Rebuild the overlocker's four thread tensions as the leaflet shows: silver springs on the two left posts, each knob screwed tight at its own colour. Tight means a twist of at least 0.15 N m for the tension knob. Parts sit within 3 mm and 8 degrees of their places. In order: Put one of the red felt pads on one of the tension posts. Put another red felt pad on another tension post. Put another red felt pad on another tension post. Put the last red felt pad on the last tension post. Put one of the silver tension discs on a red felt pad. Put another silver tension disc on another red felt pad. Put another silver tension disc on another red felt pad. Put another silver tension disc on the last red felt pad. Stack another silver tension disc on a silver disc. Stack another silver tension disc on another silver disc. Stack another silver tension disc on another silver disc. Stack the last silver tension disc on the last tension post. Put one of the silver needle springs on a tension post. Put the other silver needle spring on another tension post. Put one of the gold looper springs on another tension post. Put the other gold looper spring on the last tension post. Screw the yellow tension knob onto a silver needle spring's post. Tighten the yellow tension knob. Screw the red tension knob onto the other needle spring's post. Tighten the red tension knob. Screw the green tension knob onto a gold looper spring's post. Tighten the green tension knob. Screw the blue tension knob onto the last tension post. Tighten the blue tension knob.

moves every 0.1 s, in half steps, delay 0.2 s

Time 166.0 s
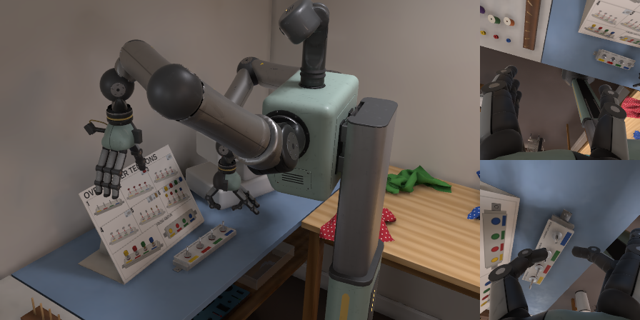C525 R497732656499600500600501493035t500473629i523603629m500525630r477603629e519632720 L433653551500600501540499592126t500576645i523426647m500426647r477426647e473578489

R576490602
R575496598502500499500
R577498597
R579500592
R584500589
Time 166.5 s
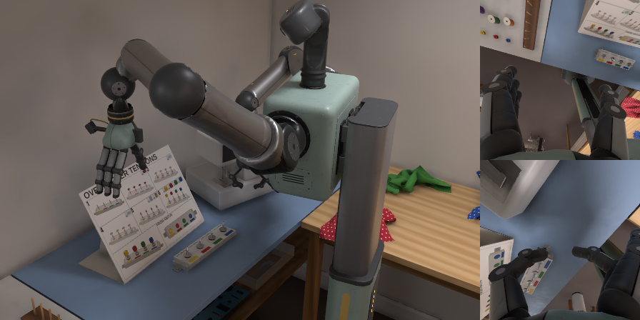C525 R515729681500600500600500493035t500473629i523603629m500525630r477603629e550629734 L433652552500600501540499592126t500576645i523426647m500426647r477426647e474578489

R590500587
R594498583
R594498576
R594500576e626498439
R593500579e606478439
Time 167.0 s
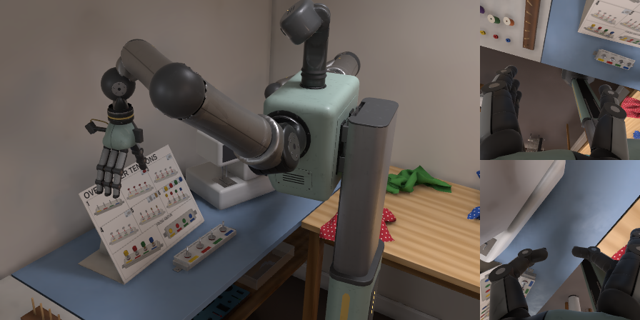C525 R538729705499600500600501493035t500473629i523603629m500525630r477603629e598632731 L433652552500600501540499592126t500576645i523426647m500426647r477426647e473578489

R590500587e584472443
R580498591e558470454 Le499498503
R568498599
R561500606
R551504609
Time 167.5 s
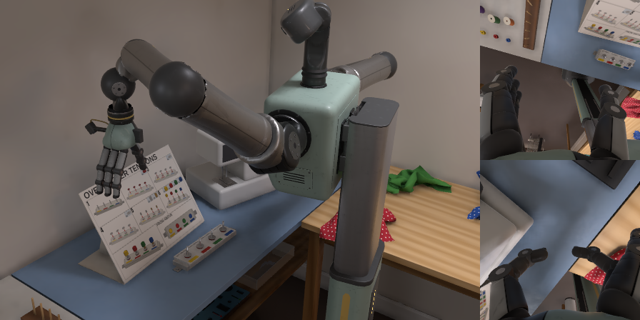C525 R563729732500600500600500493035t500473629i523603629m500525630r477603629e627626713 L433653552500600501540499592126t500576645i523426647m500426647r477426647e473577490

R547510610e490502511
R544516612502500499500e479508521
R545524609e465510529
R546528607e458510534
R544528607e447512539
